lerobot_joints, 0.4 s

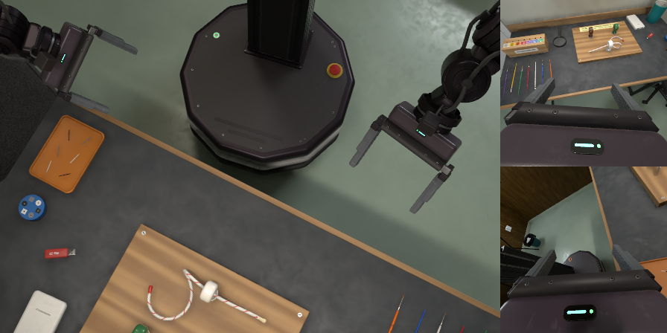R joints 20 63 -46 94 -60 27 -143, 375 -186 140, -7 81 -58, 90 -19 -38, 110. L joints 15 103 -63 129 8 -14 -107, 437 324 234, 73 -24 -64, -39 -92 -9, 110. Torso joints 886. Camera 737 197 1259, -24 -8 -97, -31 95 -1
{"right_j1.pos": 20.3, "right_j2.pos": 62.7, "right_j3.pos": -45.9, "right_j4.pos": 94.1, "right_j5.pos": -60.1, "right_j6.pos": 26.8, "right_j7.pos": -142.7, "right_grip.pos": 100, "left_j1.pos": 15.1, "left_j2.pos": 102.7, "left_j3.pos": -62.7, "left_j4.pos": 128.5, "left_j5.pos": 8.3, "left_j6.pos": -13.5, "left_j7.pos": -106.9, "left_grip.pos": 100, "t1.pos": 886.0}

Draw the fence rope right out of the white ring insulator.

{"right_j1.pos": 20.2, "right_j2.pos": 63.2, "right_j3.pos": -45.2, "right_j4.pos": 95.2, "right_j5.pos": -60.3, "right_j6.pos": 26.8, "right_j7.pos": -141.9, "right_grip.pos": 100, "left_j1.pos": 15.7, "left_j2.pos": 103.8, "left_j3.pos": -62.3, "left_j4.pos": 129.4, "left_j5.pos": 7.7, "left_j6.pos": -13.4, "left_j7.pos": -105.9, "left_grip.pos": 100, "t1.pos": 840.7}
